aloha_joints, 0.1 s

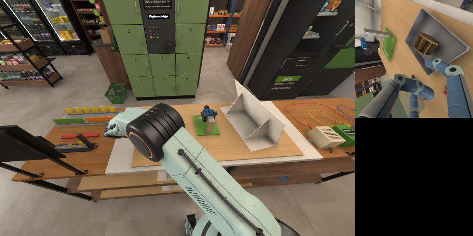R joints -49 52 77 -42 82 -20, 439 289 961, 22 -70 -68, 9 71 -70, 51, tips 0 29 103, 31 18 147, -31 18 147. Torso joints 308. Base. Head -4 48. Camera 49 205 1559, 67 -4 -74, -7 -100 0
[-0.861, 0.904, 1.345, -0.741, 1.423, -0.355, 0.36, 0.000, 0.029, 0.103, 0.031, 0.018, 0.147, -0.031, 0.018, 0.147, 0.308, 0.000, 0.000, 0.000, -0.067, 0.833]

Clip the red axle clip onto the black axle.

[-0.946, 1.089, 1.082, -0.817, 1.561, -0.564, 0.36, 0.000, 0.028, 0.103, 0.031, 0.018, 0.147, -0.032, 0.018, 0.147, 0.308, 0.000, 0.000, 0.000, -0.068, 0.833]
